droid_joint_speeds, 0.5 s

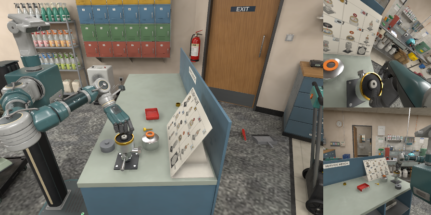R joints 91 58 -84 118 56 -100 95, 527 -235 170, 1 0 -100, 77 -63 1, 26, tips 16 18 106, 16 76 107, 6 43 74, -10 40 66, -21 39 60. Torso joints 687. Base. Camera 701 -906 648, -1 89 -46, 100 0 -1

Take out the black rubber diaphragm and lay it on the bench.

[-0.09, 0.02, -0.04, 0.03, -0.09, 0.07, 0.05, 0.72, 0.000, 0.000, 0.000, 0.000, 0.000, 0.000, 0.000, 0.000, 0.000, 0.000, 0.000, 0.000, 0.000, 0.000, 0.000, 0.000, 0.000, 0.000, 0.000]
